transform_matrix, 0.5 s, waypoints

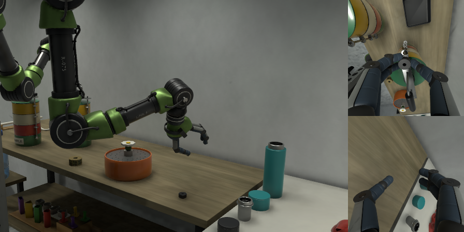R 483 -388 959, 71 -13 -69, 53 -56 64, 55, tips 0 -36 146, 12 35 147, -12 35 147. L 568 426 1065, 0 -1 -100, 96 -28 0, 16, tips 0 16 146, 12 -15 146, -12 -19 147. Base. Camera -538 -1051 1322, 79 58 -21, 60 -80 2
right matrix: 0.466 0.526 0.712 0.483 0.821 -0.557 -0.126 -0.388 0.330 0.643 -0.691 0.959; gripper: 0.055; thumb: 0.000 -0.036 0.146; index: 0.012 0.035 0.147; middle: -0.012 0.035 0.147
left matrix: 0.279 0.960 -0.001 0.568 0.960 -0.279 -0.005 0.426 -0.005 0.001 -1.000 1.065; gripper: 0.016; thumb: 0.000 0.016 0.146; index: 0.012 -0.015 0.146; middle: -0.012 -0.019 0.147
base: 0.000 0.000 0.000

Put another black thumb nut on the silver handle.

right matrix: -0.046 0.764 0.643 0.450 0.999 0.033 0.032 -0.395 0.003 0.644 -0.765 0.920; gripper: 0.046; thumb: 0.000 -0.032 0.145; index: 0.012 0.031 0.147; middle: -0.012 0.031 0.147
left matrix: 0.279 0.960 0.000 0.569 0.960 -0.279 -0.005 0.426 -0.005 0.001 -1.000 1.064; gripper: 0.002; thumb: 0.000 0.006 0.142; index: 0.012 -0.009 0.144; middle: -0.012 -0.007 0.143
